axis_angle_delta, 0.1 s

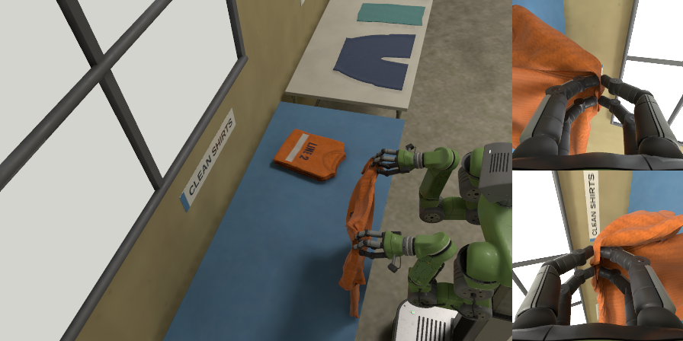R 446 -184 1400, 95 0 -31, -31 3 -95, 0, tips 18 -10 144, 18 6 142, -18 7 143, -18 -9 144. L 445 203 1432, 95 0 -32, 32 3 95, 0, tips 19 9 144, 18 -5 142, -18 -8 143, -18 8 144. Base. Camera 373 949 2710, 30 -58 -76, -94 -31 -13

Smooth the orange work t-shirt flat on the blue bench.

right position: 0.3 0.0 -1.8; rotation: 0.07 1.00 0.00 1.5; thumb: 0.0 2.7 -1.6; index: 0.0 -3.5 -2.6; middle: 0.0 -3.6 -2.6; ring: 0.0 3.9 -2.9
left position: 0.2 0.1 -1.1; rotation: 0.07 1.00 0.00 0.8; thumb: 0.0 -2.7 -1.7; index: 0.0 3.6 -2.6; middle: 0.0 3.8 -2.8; ring: 0.0 -4.0 -3.0
base: 0.0 0.0 0.0
